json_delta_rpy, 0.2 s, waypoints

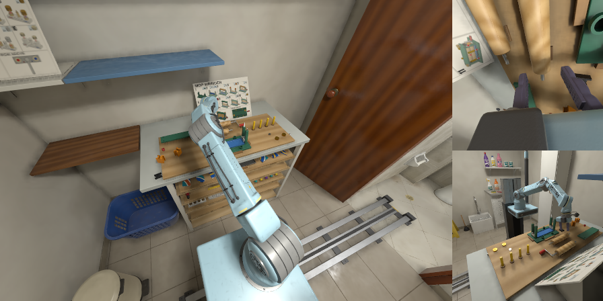R 796 -20 952, 30 0 -95, -95 -1 -30, 49. Base. Camera 16 156 1543, 65 -25 -72, -35 -94 0

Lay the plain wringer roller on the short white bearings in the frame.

{"arm": {"position": {"x": 4.7, "y": -44.5, "z": -20.0}, "rotation": {"roll": 0.0, "pitch": -0.2, "yaw": -0.3}}, "base": {"forward": 0.0, "left": 0.6, "turn_left": 0.0}}
